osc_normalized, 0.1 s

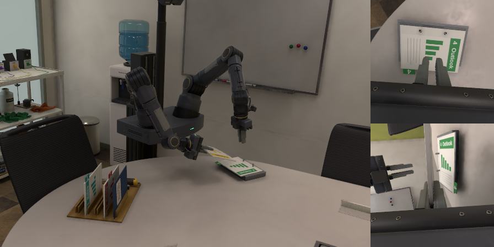R 468 -154 146, 37 88 -31, -9 -30 -95, 5. L 529 31 171, 5 17 -98, 95 -30 0, 12. Base. Camera 1500 -1588 836, -61 73 -30, 76 65 5

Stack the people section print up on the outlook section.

[0.053, 0.157, -0.061, 0.006, 0.001, 0.019, 1.00, 0.000, 0.000, 0.000, 0.000, 0.000, 0.000, 0.78, 0.000, 0.000, 0.000]
